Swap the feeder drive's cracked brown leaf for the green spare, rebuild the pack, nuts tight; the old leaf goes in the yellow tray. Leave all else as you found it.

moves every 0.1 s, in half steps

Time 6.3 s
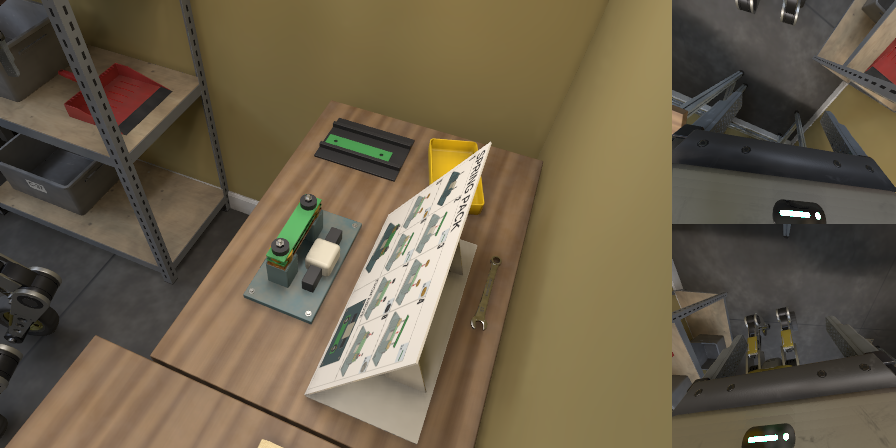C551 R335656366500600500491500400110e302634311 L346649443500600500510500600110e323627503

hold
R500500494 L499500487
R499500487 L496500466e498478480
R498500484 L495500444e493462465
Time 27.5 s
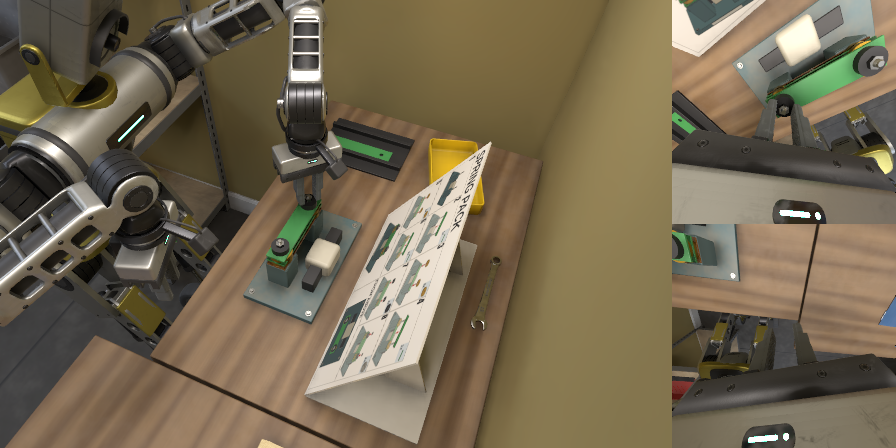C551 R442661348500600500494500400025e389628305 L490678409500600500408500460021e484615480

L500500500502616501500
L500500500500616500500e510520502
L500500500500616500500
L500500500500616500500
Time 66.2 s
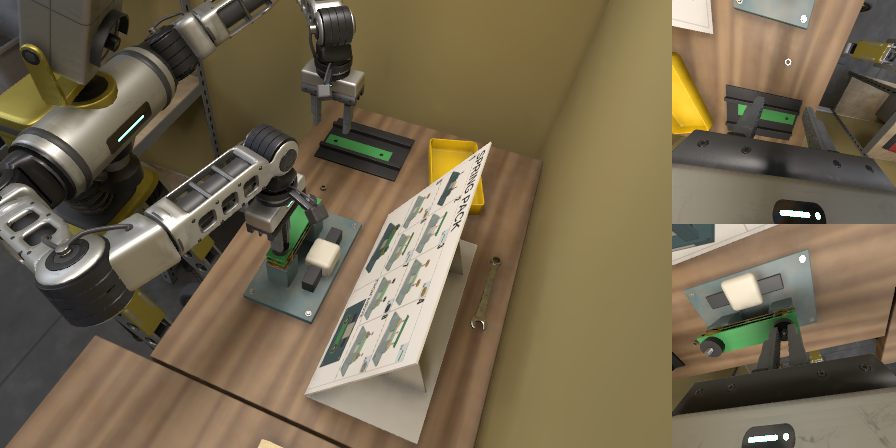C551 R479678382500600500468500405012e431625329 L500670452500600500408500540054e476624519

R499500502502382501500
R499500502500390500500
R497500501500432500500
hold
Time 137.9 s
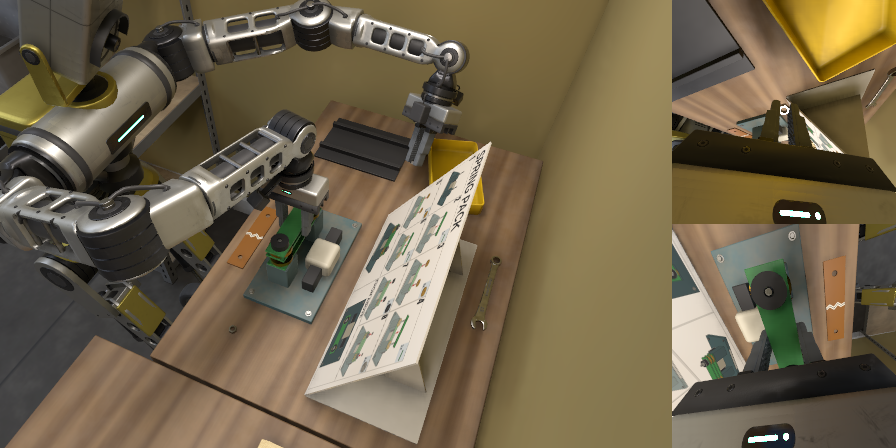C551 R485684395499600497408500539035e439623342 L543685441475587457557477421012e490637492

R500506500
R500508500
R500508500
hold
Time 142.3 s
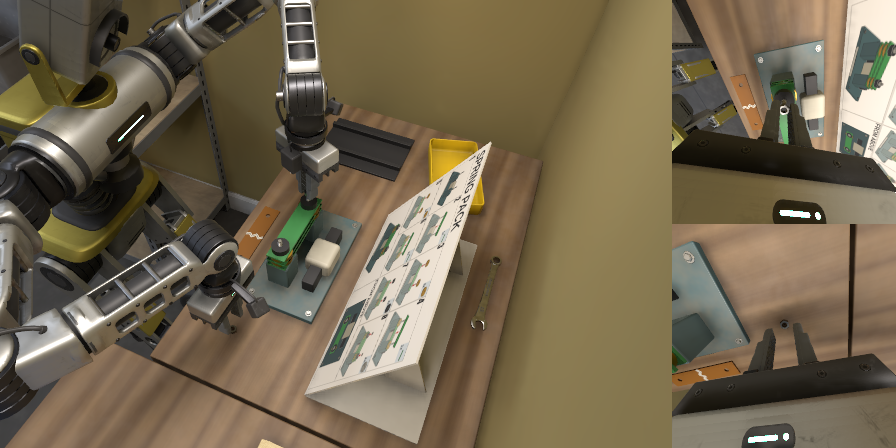C551 R459699355500600500457500410026e405641307 L490674409500600500569500427012e478605479

L501504503
L501506503
L502504501
L500504500
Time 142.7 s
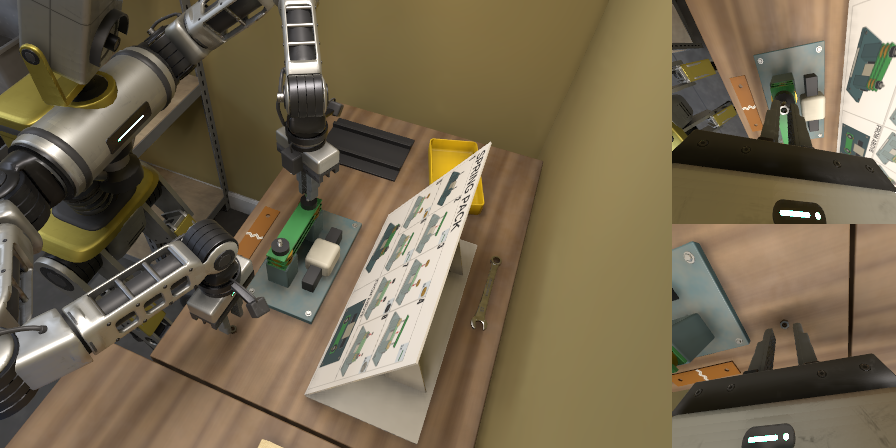C551 R459699355500600500457500410026e405641307 L490675409500600500569500427012e478605479

L498504499
L498504499
L503504499
hold
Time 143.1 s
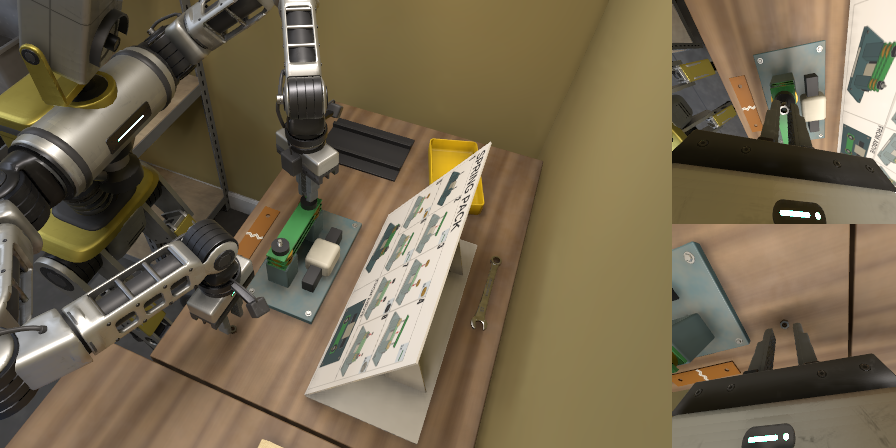C551 R459699355500600500457500410026e405641307 L490676409500600500569500427012e479605479

L502504501
L499506502
L499508502
L500506500
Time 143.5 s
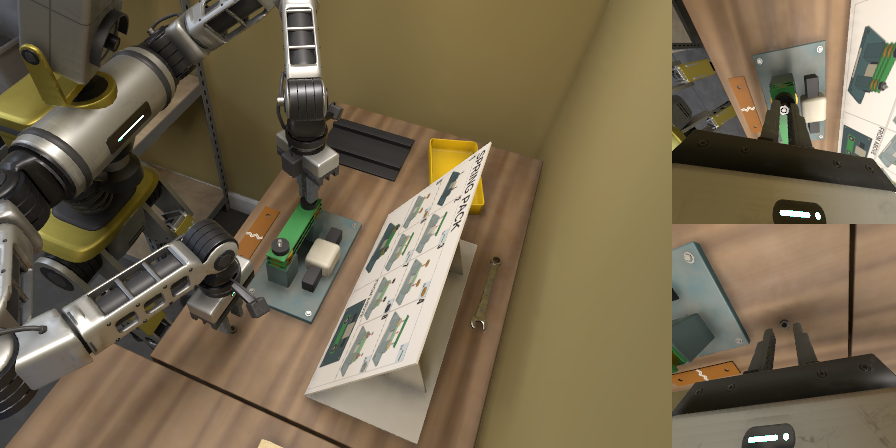C551 R459699355500600500457500410026e405641307 L490677409500600500569500427012e479606479

hold
hold
hold
L500500500500546500500
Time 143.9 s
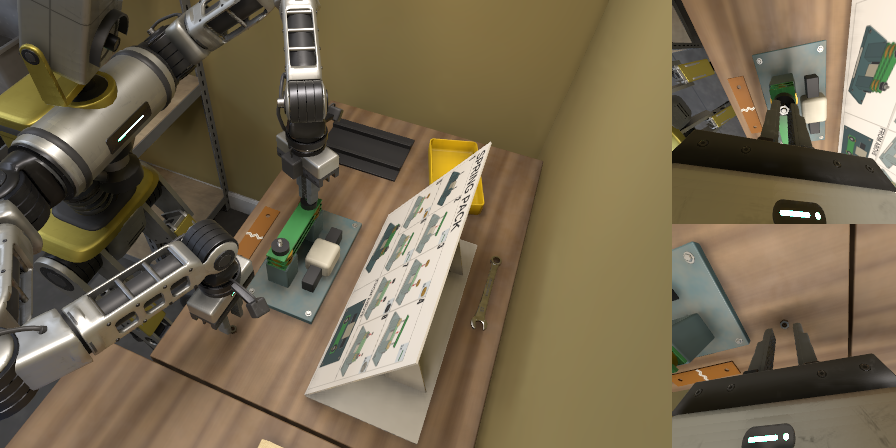C551 R459699355500600500457500410026e405641307 L490678409500600500566500425012e479606478

L500500500500594500500
L500500500500612500500
L500500500500612500500
L500500500500612500500e511520505
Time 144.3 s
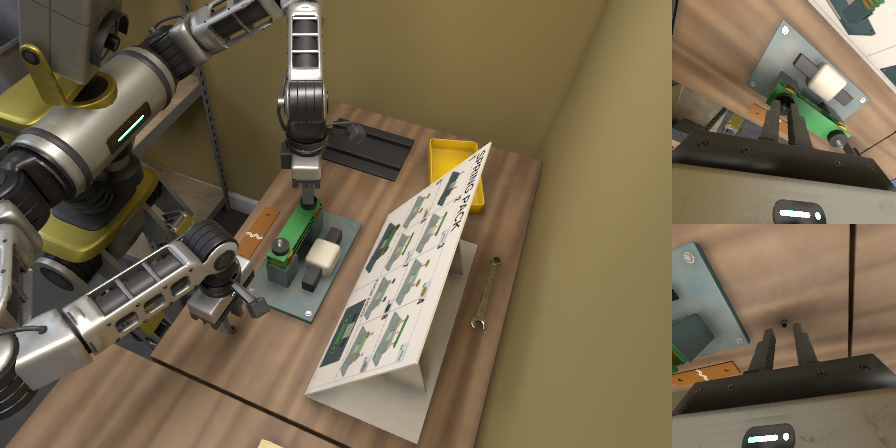C551 R459699355500600500457500410026e405641307 L490678409500600500489500401012e483612480

Re498494499 L500500500500612500500
L500500500500612500500
R500500500 L500500500500612500500
L500500500500612500500
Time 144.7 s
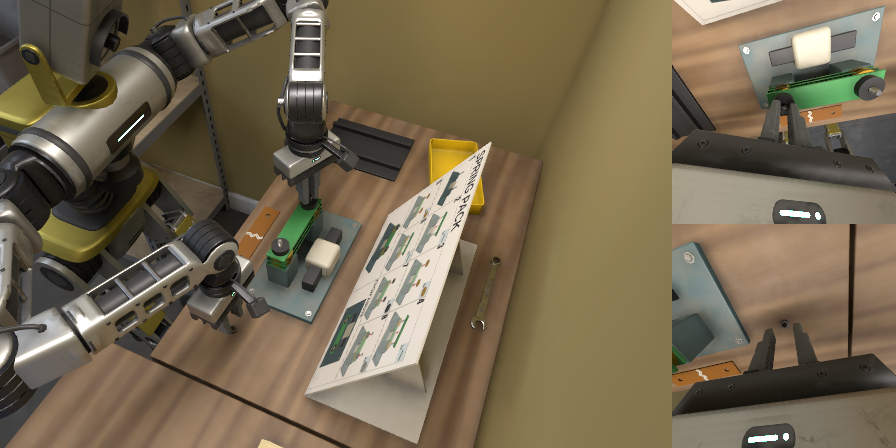C551 R459699355500600500457500410026e405641307 L490678409500600500425500434012e485616480

L500500500500612500500
L500500500500612500500e507518503
L499500502500612500500
L499502502500612500500
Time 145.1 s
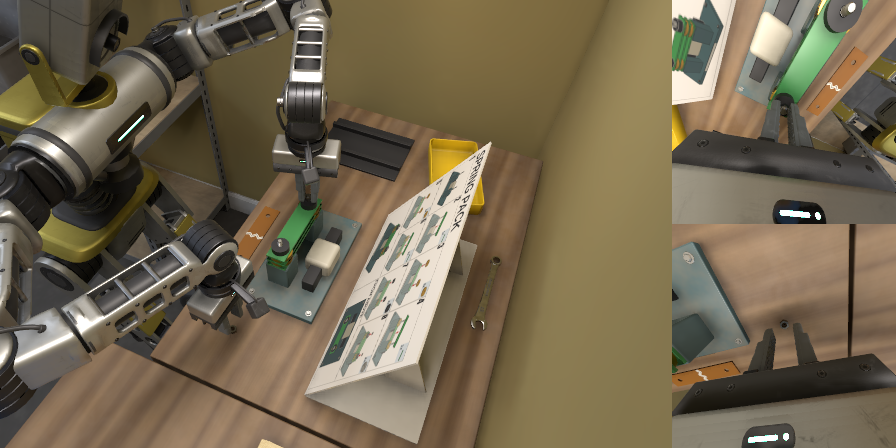C551 R459699355500600500457500410026e405641307 L490678409500600500403500523012e487621481

L500502500500612500500
L500502500500612500500e506514502
L500502500500612500500
L500502500500614500500
